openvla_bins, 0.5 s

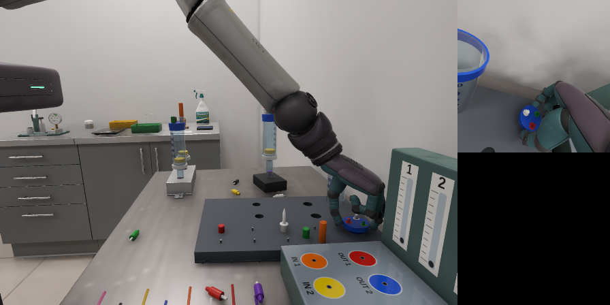R 240 129 504, 4 97 22, 93 4 -36, 28, tips 15 18 124, 16 77 125, 6 43 73, -10 40 65, -21 39 59. Base. Camera 290, -3 -97 -23

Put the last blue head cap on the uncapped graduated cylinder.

127 128 128 128 128 128 31 128 134 127 128 119 127 128 128 127 129 128 127 128 127 127 128 128 128
